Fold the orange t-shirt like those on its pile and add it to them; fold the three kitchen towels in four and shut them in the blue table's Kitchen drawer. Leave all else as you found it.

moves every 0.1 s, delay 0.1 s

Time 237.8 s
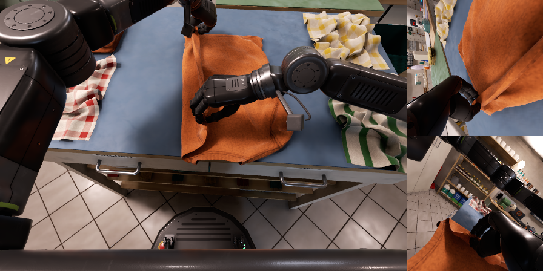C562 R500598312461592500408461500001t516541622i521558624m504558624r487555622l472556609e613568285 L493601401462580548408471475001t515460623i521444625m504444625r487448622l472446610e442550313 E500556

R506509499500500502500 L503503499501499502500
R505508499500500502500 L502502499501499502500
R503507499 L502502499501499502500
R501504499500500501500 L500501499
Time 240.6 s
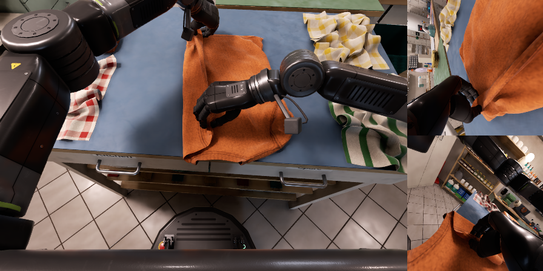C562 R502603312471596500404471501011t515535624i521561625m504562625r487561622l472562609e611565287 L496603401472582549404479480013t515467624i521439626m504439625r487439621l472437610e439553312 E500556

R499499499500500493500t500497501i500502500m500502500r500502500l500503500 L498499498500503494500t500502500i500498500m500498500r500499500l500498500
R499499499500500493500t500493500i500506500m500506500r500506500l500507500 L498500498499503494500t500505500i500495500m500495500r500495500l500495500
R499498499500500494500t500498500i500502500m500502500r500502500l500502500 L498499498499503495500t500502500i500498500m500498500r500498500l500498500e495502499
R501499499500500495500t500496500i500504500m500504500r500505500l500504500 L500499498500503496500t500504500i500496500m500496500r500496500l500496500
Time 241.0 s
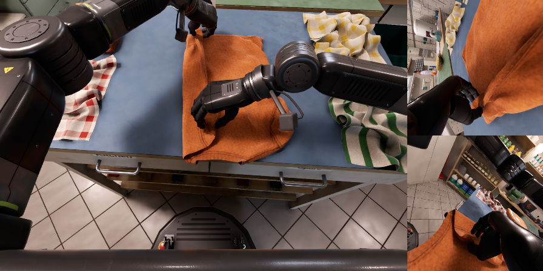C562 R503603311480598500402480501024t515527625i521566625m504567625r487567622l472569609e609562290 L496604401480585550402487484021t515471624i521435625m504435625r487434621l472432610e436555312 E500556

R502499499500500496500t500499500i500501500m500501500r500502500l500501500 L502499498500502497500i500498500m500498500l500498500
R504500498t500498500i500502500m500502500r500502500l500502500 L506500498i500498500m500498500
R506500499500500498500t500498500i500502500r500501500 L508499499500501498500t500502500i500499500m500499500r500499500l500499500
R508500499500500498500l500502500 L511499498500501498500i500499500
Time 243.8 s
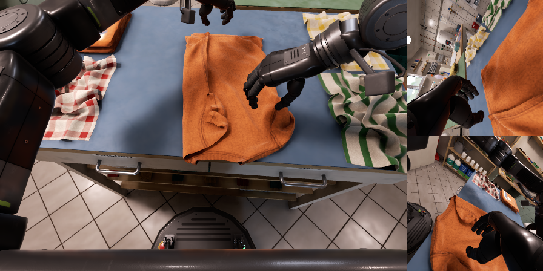C562 R533586314500600500402500518036t515521624i521572626m504572625r487573622l472575609e623549275 L508589394500590544401507485035t515478624i521428625m504428625r487428622l472425610e434551312 E500556

R464503507499495494500t500498500i500502500m500502500r500502500e469493540
R461505508499494493500t500499500i500501500m500501500l500501500
R463505508500494492500t500498500i500501500m500501500l500502500
R467506506500494493500i500501500m500501500
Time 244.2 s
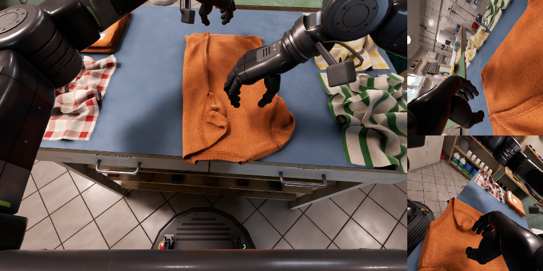C562 R521588317508600499401508511039t515520624i521574626m504574625r487575622l472576609e610547290 L508589394500590544401507485035t515478624i521428625m504428625r487428622l472425610e434551312 E500556

R470507505500494493500i500502500m500502500r500501500
R473508504500494493500
R476509503499494493500t500498500r500502500l500502500
R479509503499494493500i500501500m500501500
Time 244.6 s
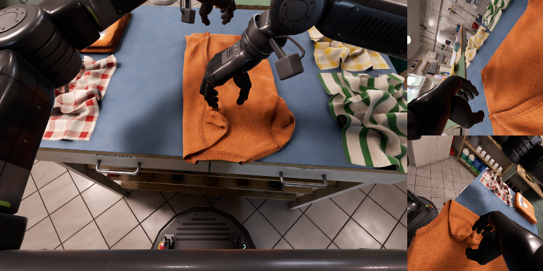C562 R510591319518598499402518503042t515519624i521576626m504576625r487576622l472577609e597546300 L508589394500590544401507485035t515478624i521428625m504428625r487428622l472425610e434551312 E500556

R483511503500495495500
R487513502501497497500e482501509
R489516501e490504505
R490518501500500500500
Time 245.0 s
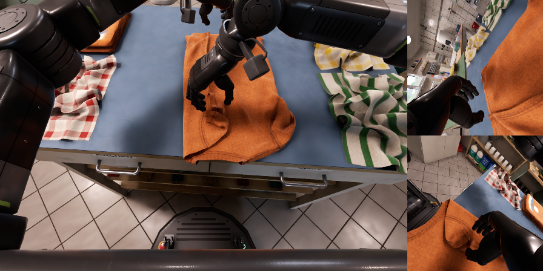C562 R504596321524597500403524497044t514517624i521576626m504576626r487577622l472579609e590547304 L508589394500590544401507485035t515478624i521428625m504428625r487428622l472425610e434551312 E500556

R492518501
R494514500 L500499499
R498509500
R502503499
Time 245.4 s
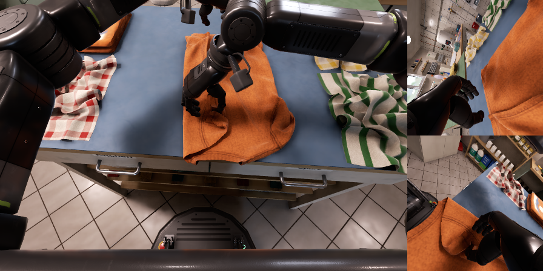C562 R501603321524597499403524497044t514517624i521576626m504576626r487577622l472579609e588550305 L508589394500590544401507485035t515478624i521428625m504428625r487428622l472425610e434551312 E500556

R506500499
R510498499
R514499499
R517499499
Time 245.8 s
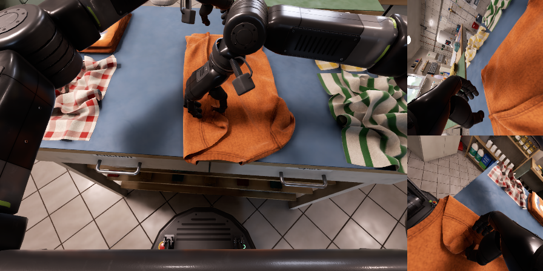C562 R504603321524597500403524497044t514517624i521576626m504576626r487577622l472579609e591550304 L508589394500590544401508485035t515478624i521428625m504428625r487428622l472425610e434551312 E500556

R518499499
R517499499
R516499498
R516499498
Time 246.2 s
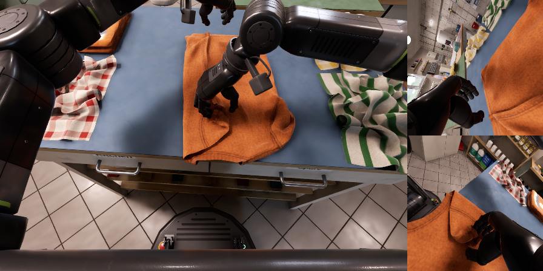C562 R511603321524597500403524497044t514517624i521576626m504576626r487577622l472579609e597551301 L508589394500590544401507485035t515478624i521428625m504428625r487428622l472425610e434551312 E500556

R516499498
R516499498
R516499498e513497491
R516499497
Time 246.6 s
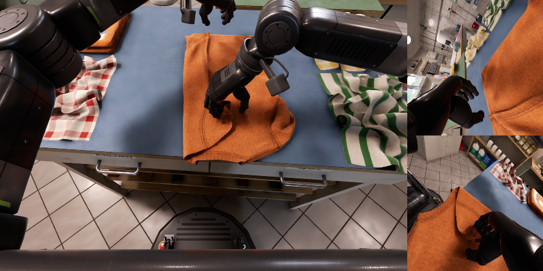C562 R517603321524597500403524497044t514517624i521576626m504576626r487577622l472579609e602551297 L508589394500590544401507485035t515478624i521428625m504428625r487428622l472425610e434551312 E500556

R516498497
R516499497
R516498498
R516499498
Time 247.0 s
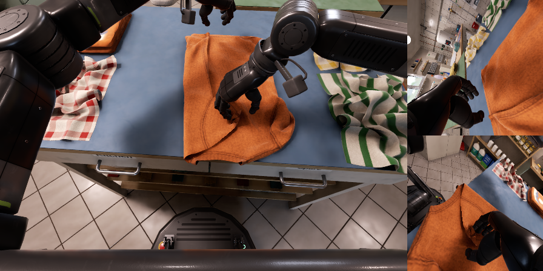C562 R524603320524597500403524497044t514517624i521576626m504576626r487577622l472579609e607551293 L508589394500590544401507485035t515478624i521428625m504428625r487428622l472425610e434551312 E500556

R516498499
R515498499
R515495501500501501500t501501500l500499500
R516491502501503504500
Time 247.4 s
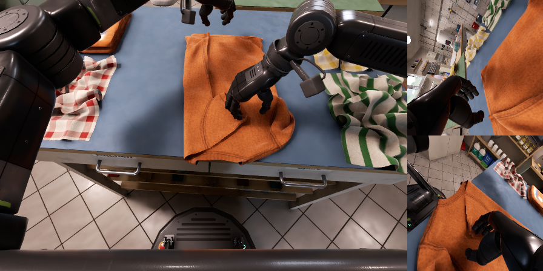C562 R530603320524597500403524497044t515517624i521576626m504577626r487577622l472579609e611551289 L508589394500590544401507485035t515478624i521428625m504428625r487428622l472425610e434551312 E500556

R517484505501505507500i500499500m500499500r500499500
R517477506501506508500
R517470509501506507500
R516466510501506507500
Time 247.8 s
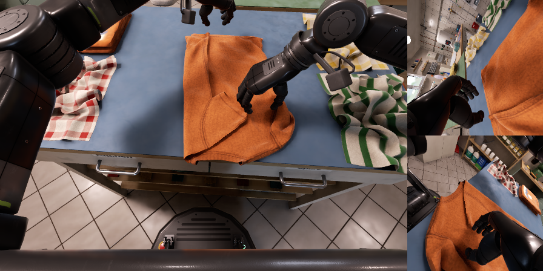C562 R536597322515599500401515504043t515518624i521576626m504576626r487576622l472578609e618550282 L508589394500590544401507485035t515478624i521428625m504428625r487428622l472425610e434551312 E500556

R512471508501505506500
R506483504
Re502496498
R499499499
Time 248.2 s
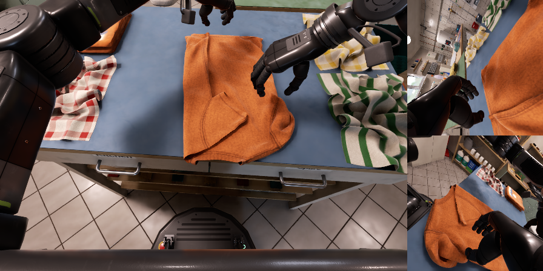C562 R541588325508600500401508509043t515518624i521576626m504576626r487576622l472578609e620548279 L508589394500590544401507485035t515478624i521428625m504428625r487428622l472425610e434551312 E500556

hold
hold
R510496516502500501500 L495493489498500500500t500501500i500499500m500499500r500499500l500499500
R521493534504500502500 L491488479496500500500t500502500m500498500r500498500l500498500
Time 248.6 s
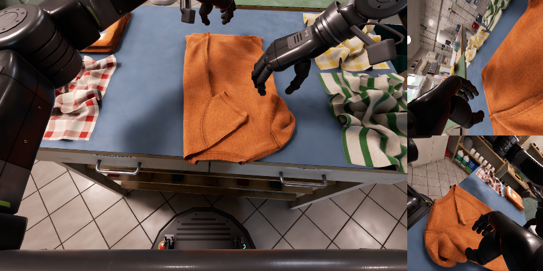C562 R541587325509600500401508509043t515518624i521576626m504576626r487576622l472578609e620548279 L508589394500590544401507485035t515478624i521428625m504428625r487428622l472425610e433550312 E500556

R527492545505501503500 L488485473495501500500i500499500
R525493543505500503500 L488486473495501500500t500502500i500498500r500498500
R522494541505500503500e493500509 L489487473494501500500
R519494540506500503500e492499510 L490488472494501501500t500502500m500499500r500498500l500499500
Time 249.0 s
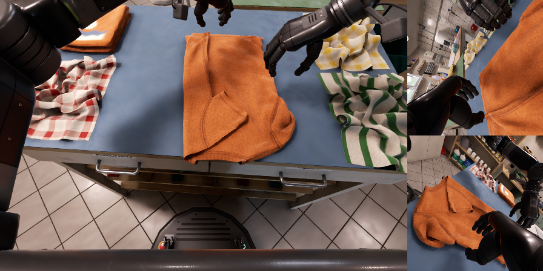C562 R551585342504600506401504510043t515518624i521576626m504576625r487576622l472578609e619549281 L504584384500592539401506485039t515480624i521426626m504426625r487425622l472424610e423547310 E500556

R516495537506501503500 L491491472494502501500
R513497533506501503500 L491494472495502501500e482493494
R510498531506500502500 L492497470494502500500
R506499529506499501500 L495498467494502500500i500499500m500499500l500499500
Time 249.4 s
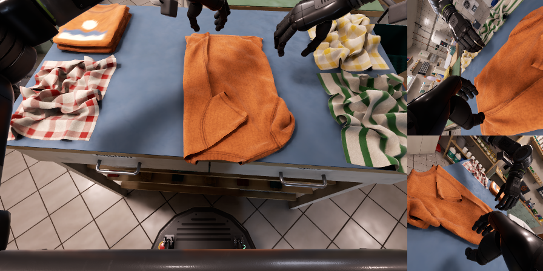C562 R557584357500599513401498511043t515518624i521576626m504576625r487576622l472578609e616549285 L501581373500595532401504487041t515482624i521425626m504425625r487424622l472423610e416545308 E500556

R502500529506499501500 L500498464494502500500
R499501529506499501500 L505498461494502501500
R497502529506499501500 L510498459494503501500e494495497
R495502528505499501500 L513499458494503501500e498495499
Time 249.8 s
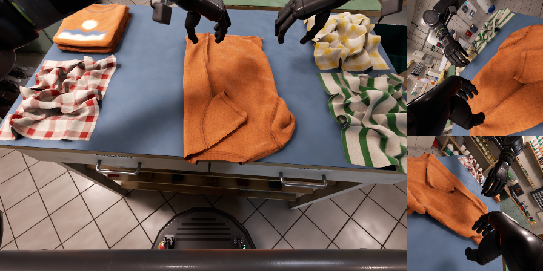C562 R558584369498598520400496509043t515518624i521576626m504576625r487576622l472578609e610551291 L502581359500597524401502489042t515482624i521424626m504424625r487424622l472422610e412544306 E500556

R493502526505499501500 L517499458494503500500e501494500
R492502525506499501500 L519499458494503500500
R491502523506499501500 L521498460494503500500
R491503520506499501500 L522499463494502500500t500501500l501499500
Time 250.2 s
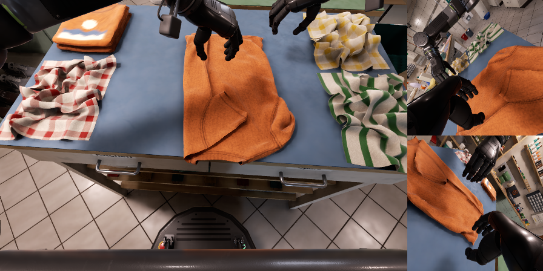C562 R556586380496596527400494507043t515518624i521576626m504576625r487576622l472578609e603552297 L509581343500599517400501493043t515482624i521424626m504424625r487424622l472422610e413542307 E500556

R491504516506499501500 L523499469494502501500
R492504514505499501500 L523499473495502501500
R492503512504499501500e488500507 L525499476496502501500
R493503510 L526500479497502501500
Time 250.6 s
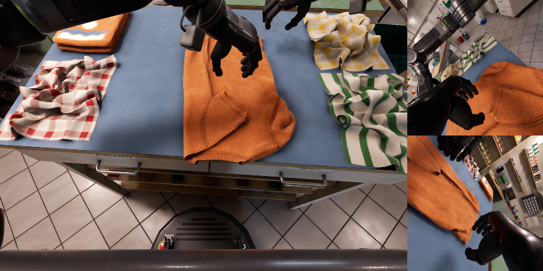C562 R552588387494594533400491505043t515518624i521576626m504576625r487576622l472578609e598553300 L518581331499600510400500496043t515483624i521424626m504424625r487424622l473421610e420541309 E500556

R493503508 L528502480498501501500
R493504507 L529504480498501501500e529497506
R492504507 L531505480498501501500e530496505
R493505507 L532505481498501502500e532496504
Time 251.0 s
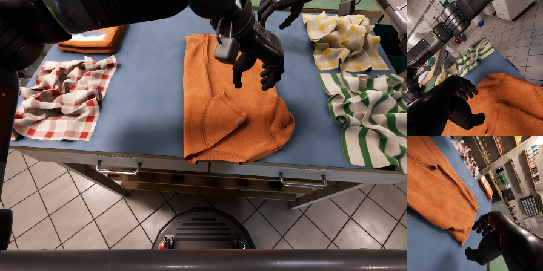C562 R550590391493594534400491504043t515518624i521576626m504576626r487576622l472578609e593553303 L529583323497600506400498498043t515483624i521424626m504424625r487424622l473421610e430539311 E500556

R493505506 L531507482498500502500e533499503
R494506505 L530508483498500501500e531501502
R493505504 L527509485498501501500
R494506504 L524509487498501501500
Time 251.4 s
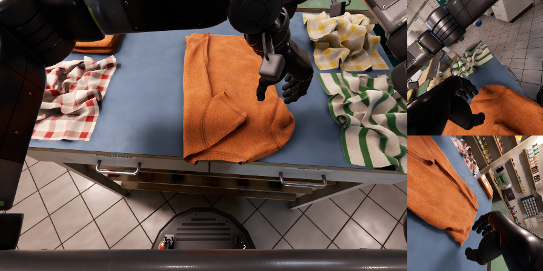C562 R548592394493594534400491504043t515518624i521576626m504576626r487576622l472578609e589554305 L541586316495600503400495498043t515483624i521424626m504424625r487424622l473421610e443539312 E500556

R494505503 L520509490498501501500
R496506503 L516509492498501501500
R496506502 L510509495
R496507501 L507510496
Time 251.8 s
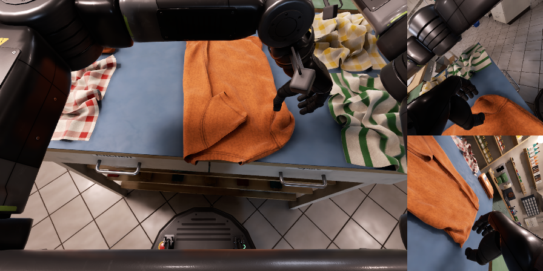C562 R546595396493594534400491504043t515518624i521576626m504576625r487576622l472578609e586555306 L549590313493600501400493500043t515483624i521424626m504424625r487424622l473421610e450541312 E500556

R497507501 L505511496
R498507500 L505512496
R498507500 L503513497
R497506499 L502513498
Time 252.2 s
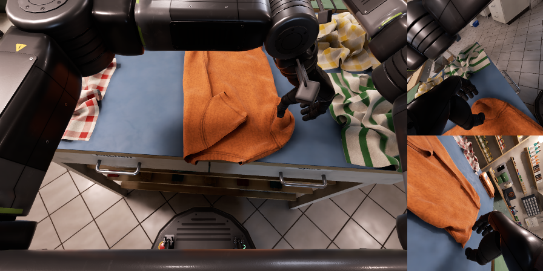C562 R545598396493594534400491504043t515518624i521576626m504576626r487576622l472578609e584557306 L551595312493600500400493500043t515483624i521424626m504424625r487424622l473421610e453544312 E500556

R498504499 L500509499
hold
hold
hold
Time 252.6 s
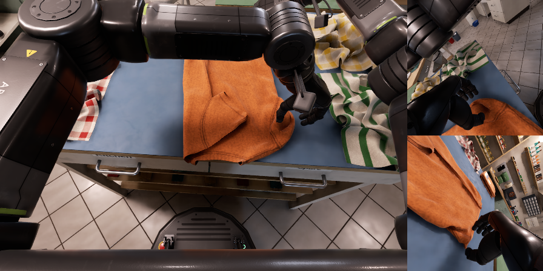C562 R545600396493594534400491504043t515518624i521576626m504576626r487576622l472578609e584557306 L552598312493600501400493500043t515483624i521424626m504424625r487424622l473421610e453545312 E500556

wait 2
R500499499t500503500i500498500m500499500r500499500l501498500 L502500504500500501500t501498500i500502500m500501500r500502500l500502500
R500500499t500507499i500496499m500498499r500497500l501497500 L504502508t501493499i499504499m500502499r500504500l500505500
R500501499t500501500i500499500m500499500 L506503510500500501500t500496500i500504500m500504500l500502500
R500502498t500504500i500497500m500498500r500497500l500497500 L506503509500500501500t500497500i500502500m500502500r500504500l500505500
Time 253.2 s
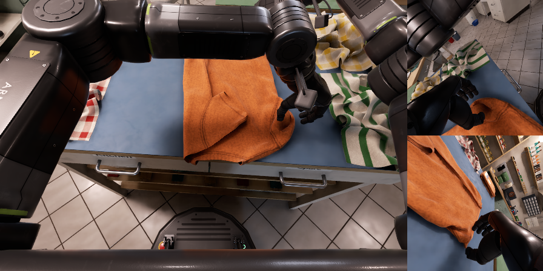C562 R545601397493594534400491504036t515522624i521573625m504574625r487574622l473576609e584558307 L553599314492600500400492500037t515479624i521427625m504426625r487427622l473424610e455546311 E500556

R500502498t499500500i500499500 L505503508t500500501l500500499
R500502498t500502500m500499500r500498500l500498500 L504504507500500501500t500497500i500505500m500505500r500504500l500503500
R500502499t500506499i500497500m500498500 L502504505500500501500t500496500l500504500
R499502499t500499500i500500501m500499500l500499500 L502504503501500501500t500499500i500501500m501500500r500504500l500506500e507499499
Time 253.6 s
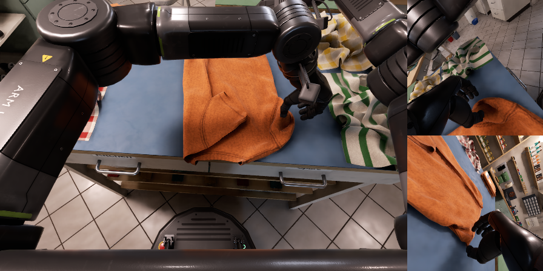C562 R546602396493594534400491504034t515523624i521572625m504573625r487572622l473574609e584558306 L555601317490600500400490500032t515477624i521430625m504430625r487431622l473427609e458548311 E500556

R499503499t500504500i500498500m500498500 L500505501t500494499i500502499m500500499r500504500l500506500
R499503498t500498501i500500499 L499506500t500499500i500501500m500501500r501500500l500501500
R499504498i500500499 L499507499500500500500t500498500i500502500m500502500r500503500l500503500
R499505498i500501500 L499507499t500495499i500503500m500502500
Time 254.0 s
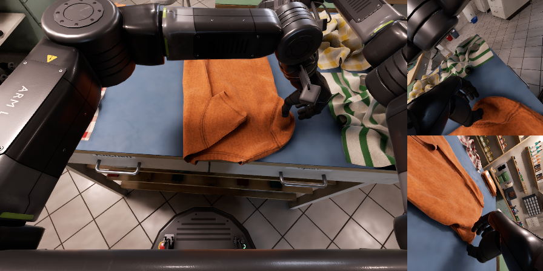C562 R546603396493594534400491504030t515525624i521570625m504571625r487571622l473573609e584559306 L555603318490599501401490500026t515473624i521433625m504431625r488434622l473432609e459548311 E500556

R499506499 L499507498t500501500i500499500m500501500r500498500l500498500
R499505499t500499500 L499506499i500499500
R499503499 L499505499
R499502498 L499503499r500499500e502508499
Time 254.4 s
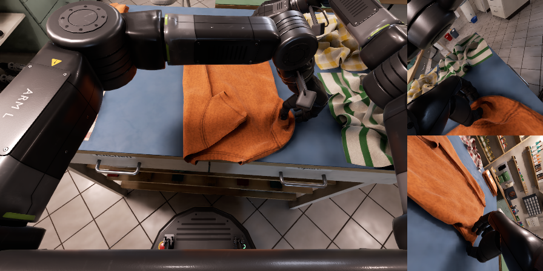C562 R546606397493594534400491504032t515524625i521571625m504571625r487571622l473573609e583560306 L556606318490599501401490500025t515473624i521433625m504432625r487432622l473431609e459550311 E500556

hold
Rt500501500i500498500m500498500r500498500l500498500 L499501499t500499500i500501500m500502500r500502500l500501500
Rt501504499i500499500m500499500r500495500l500495500 Lt500497500m500501500r500505500l500505500
R499501499t501509498i500497499m500498499r500495500l500495500 Lt501492499i500503500m500501500r500505500
